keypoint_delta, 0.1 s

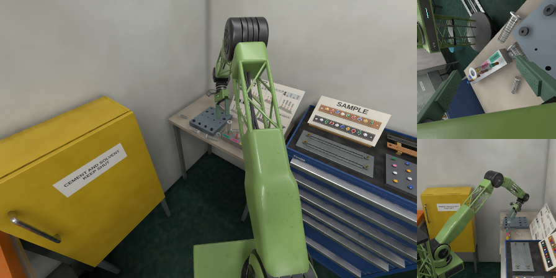R 85 593 821, 5 72 -69, -40 65 65, 104. Base. Head -5 44. Camera 741, 0 70 72, 100 0 0

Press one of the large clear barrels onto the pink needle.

R509506490453532508506511547 B500500500
